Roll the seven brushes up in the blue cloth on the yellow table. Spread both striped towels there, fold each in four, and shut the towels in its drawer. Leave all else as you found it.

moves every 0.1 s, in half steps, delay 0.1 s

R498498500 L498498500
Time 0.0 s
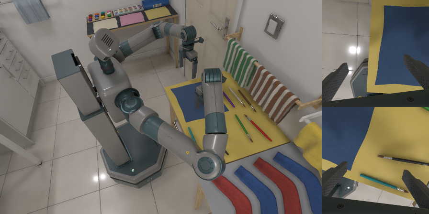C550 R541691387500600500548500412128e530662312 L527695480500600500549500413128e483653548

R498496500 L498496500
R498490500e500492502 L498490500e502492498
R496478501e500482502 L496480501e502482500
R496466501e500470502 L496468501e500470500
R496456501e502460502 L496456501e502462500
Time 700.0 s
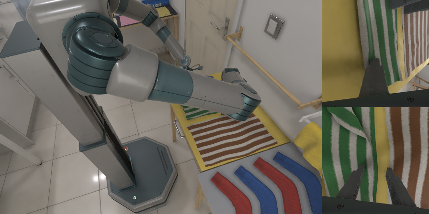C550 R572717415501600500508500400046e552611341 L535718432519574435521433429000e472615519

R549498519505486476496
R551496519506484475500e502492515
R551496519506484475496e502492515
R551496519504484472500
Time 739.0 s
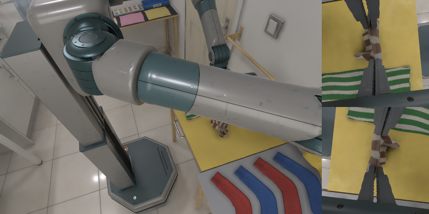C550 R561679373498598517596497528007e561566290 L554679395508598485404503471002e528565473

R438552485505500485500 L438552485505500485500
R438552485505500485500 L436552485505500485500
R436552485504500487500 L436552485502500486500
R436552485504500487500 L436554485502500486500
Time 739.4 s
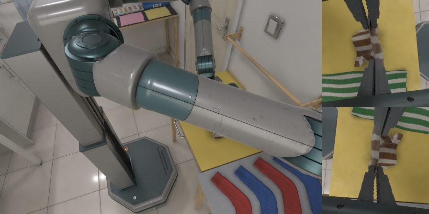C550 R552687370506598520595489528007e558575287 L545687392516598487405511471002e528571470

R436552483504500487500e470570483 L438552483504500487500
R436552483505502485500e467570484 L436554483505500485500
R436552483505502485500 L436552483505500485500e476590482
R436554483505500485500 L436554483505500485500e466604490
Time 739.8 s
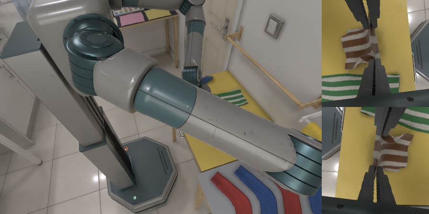C550 R542695368513597522594481528007e554586283 L536695389523597489406519472002e526582467

R438554485505500485500 L438552483505500485500e461608492
R438552485505500485500 L438552483503500484500e451614496
R438552485504500487500 L438554483503500484500e448610491
R436552485504500487500 L436554483505500485500e445606488
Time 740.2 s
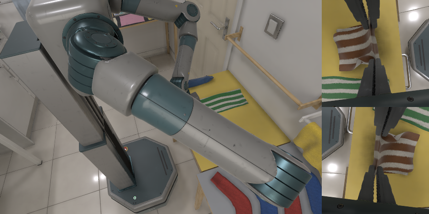C550 R532705365521595525592472527007e546601281 L525705386531595491408528472002e519603465

R438552483504500487500 L438552483505500485500e437606487
R444546485505500485500 L444544485504500487500e441592487
R453536488505500485500 L453536488505500485500
R462526493505500485500 L465526492505500485500e461558484
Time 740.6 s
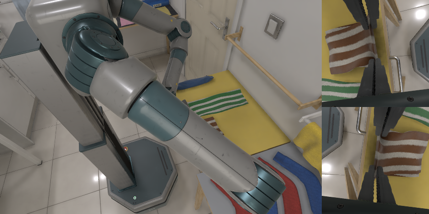C550 R523713362528592527590465526007e538611279 L517713383538592494410535473002e510618462

R473518494504500487500 L473518494504500487500e464548487
R482510497503500490500 L482510497503500490500
hold
hold
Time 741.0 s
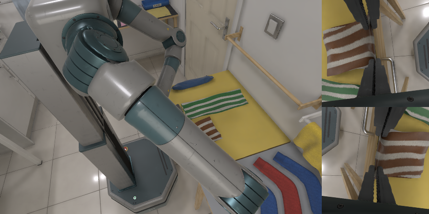C550 R519716361534590528587459526007e535615278 L513716382543590496413541474002e506624460

hold
hold
hold
hold
R496498501499500498503 L496498501500500500515
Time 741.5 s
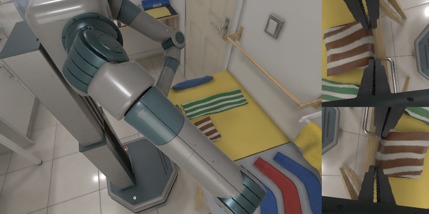C550 R519716361535589529587458525007e534616278 L512716382544590496413542474002e505625460

R494496500499500498512 L494498500500500500516
R492496500 L494496500
R492494500500500500500 L492496500
R488494498 L488494498
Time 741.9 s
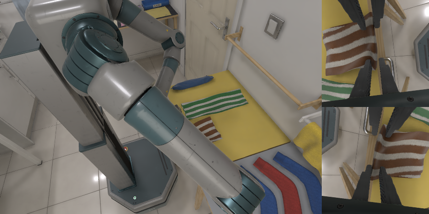C550 R518716361535589528587457526019e534617278 L512716382544590496413542474018e505625460

R484492497 L482492497
R478490496 L478490496
R476490495500500500505 L476490495499500498505
R476490495 L476490495
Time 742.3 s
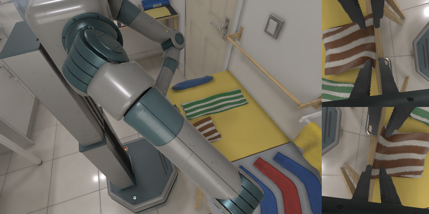C550 R516715360535589529587458526019e533617278 L510715381544590496413542474019e505625460

R479488494 L478488496500500500500
R481480494499500504500 L480480496499500504500
R486470498498500508500 L485470500498500508500
R495456503497500511500 L494456507497500511500e523470521
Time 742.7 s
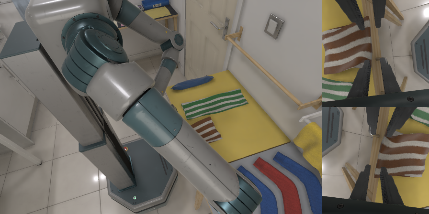C550 R513713359534590528587459526024e532617276 L506713380544590495413541474023e504626459

R503446505495500515505 L500446515495500515505e530456532
R510440509495500517500 L508440521495500517500
R514438508494500519505e546440506 L510438522494500519503
R514444508495500517500e544444507 L510444522495500517500
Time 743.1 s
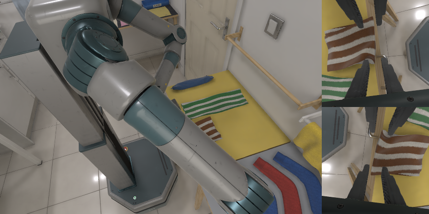C550 R514705360527593526590466526030e536612276 L507705382537593493410534473030e507621463

R510452507496500513500e538450507 L509452517496500513500
R505466506497500510500e524466503 L505468512497500510500
hold
hold
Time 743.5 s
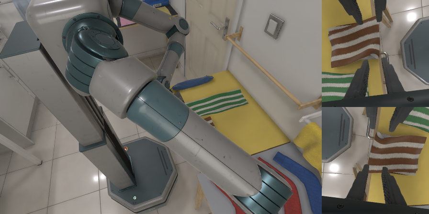C550 R516698361520595524593474527030e542604276 L508698385529595491407526472030e511613470

L498496501
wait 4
R499500502
hold
hold
hold
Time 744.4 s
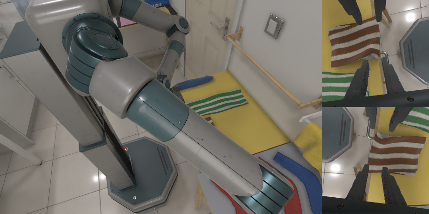C550 R516698361520595524593474527030e542603277 L508698385529595491407526472030e511613470

R507494512499500502504 L508494515500500500504
R517488526 L517488526499500502500
R531484543499500504500 L531484543499500504500
R538484553498500506500 L538484553496500505500
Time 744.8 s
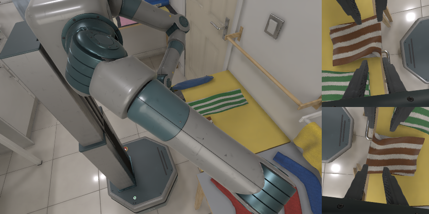C550 R517697363519595524593475527034e543603278 L510697387529595491407525472034e511612472

R548484563498500508500 L546486562496500507500
R553486568500500508500e547468560 L553488568496500507500
R560488577500500508505 L560488572495500509505
R566492580499500510504 L566490578495500509504e498432577
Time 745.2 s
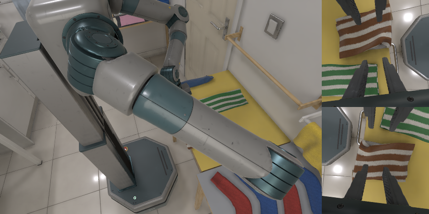C550 R525695372515596523594479527035e549600285 L517695396525596489406521472036e511606482

R570494586499500510500 L571494582495500509500
R575496590499500510500 L577496586495500509500
R579498593499500510500 L578500588495500511500
R581502593498500512504 L582502589495500511504
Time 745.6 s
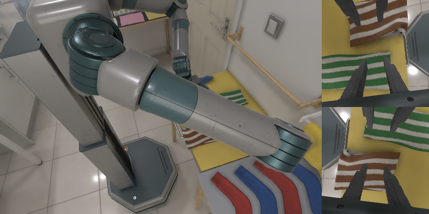C550 R536695385510597522595484528038e556595297 L529695409520597487405516472038e510596494

R581504591498500512500 L582506589495500511500
R582506589499500510500e527474592 L582508587495500509505e495450536
R578510586499500510500 L579510584495500509500
R575512583500500508504 L578512580495500509500
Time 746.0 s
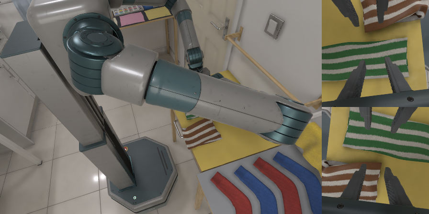C550 R549696400503598521596491528042e561591310 L541696423514598484405509472045e509587502

R572514578500500508500 L574514574496500507500
R568516573500500508500 L568516571498500508503
R562518565500500508500 L560518564498500508500
R554520558500500506500 L554520556
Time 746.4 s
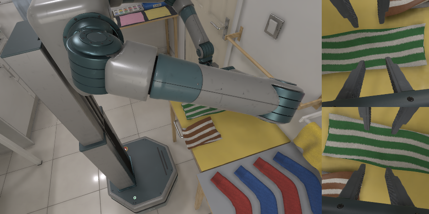C550 R560699412498598520596496528046e563589323 L553699435509598482404504472048e508583505

R546520547500500506500 L547520545496498505500
R538518539501500504505 L539520537
R526512525 L526512525
R513506512500500500497 L513506512499500502500e505506489
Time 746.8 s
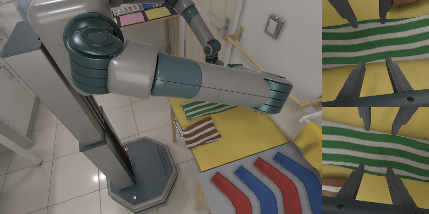C550 R568702420494598520596500528051e562592333 L560702442506598480404500471048e508584505

hold
hold
hold
L498498499
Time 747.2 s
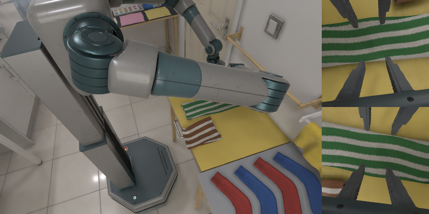C550 R569703421494598520596500528048e561593335 L562703443506598480404500471048e508585504

hold
hold
R498498499
hold
R499498498 L497498497
hold
hold
L499498498
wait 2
R496508499 L498508499504500499500
R496522501502500501500 L498522499510500501500
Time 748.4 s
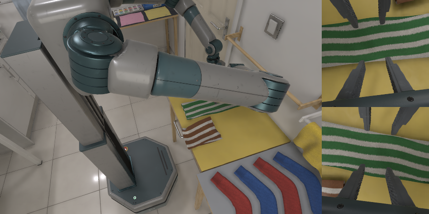C550 R569703421494598520596500528048e561593335 L562703443506598480404500471048e508585504

R494538505e487528515 L498538501515500505500
R494548507504500501500e485532521 L498548501519500506500
R494552507 L497556503521500506500
R492554506504500501500 L497558503524500505500
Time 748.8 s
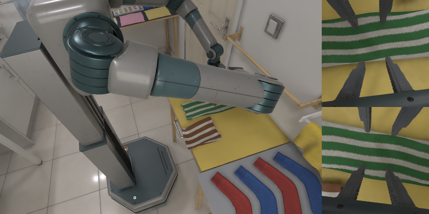C550 R568709421494598521596500528048e560596336 L562709444503599487404500471048e511587499

R494548505 L499552504522500504500
R494542505504500499500 L499542504518500503500
R495528503 L498528501511500503500
hold
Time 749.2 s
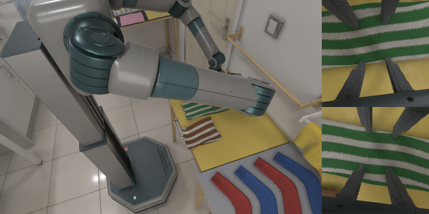C550 R568716422493597523596500528048e557602338 L562717444500600498404500471048e514592490

hold
L496506499502500501500
hold
L498504499
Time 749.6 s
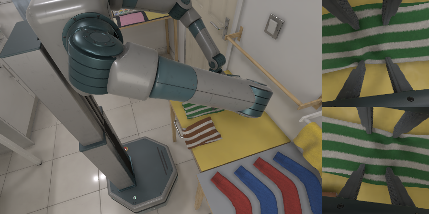C550 R567718422493597523596500528048e556603338 L562717444500600500404500471048e515593488

hold
hold
R498500499
R498504501
R498506501 L494502500
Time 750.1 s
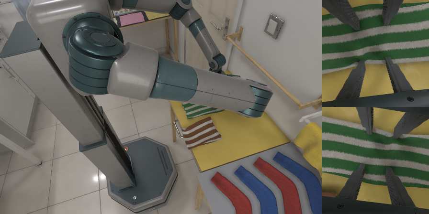C550 R568718422493597523596500528048e556603338 L562717444501600500404501471048e515593488

R498506501
R498506499
R498508499500500500494 L496504501499500502495
R498510499
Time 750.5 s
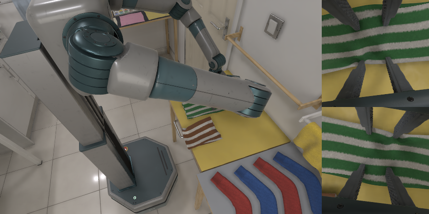C550 R567719423493597523596500528048e556604339 L562717444501600500404501471047e515593488

R498508499
R498506499
R498506499500500500494 L498500499500500500494
R499504498 L498502499
